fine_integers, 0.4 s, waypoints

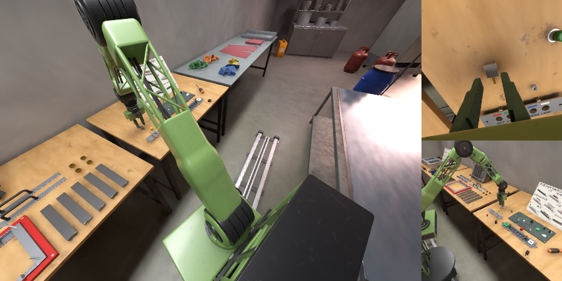R 855 2 34, -1 0 -100, 24 -97 0, 32. Base. Camera -1 141 676, 50 -46 -74, -68 -74 0
85522,222,3363,-31175,-3795,121,3234,0,0,0

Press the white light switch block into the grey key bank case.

86646,271,2963,-31162,-3926,39,3234,8,2,0
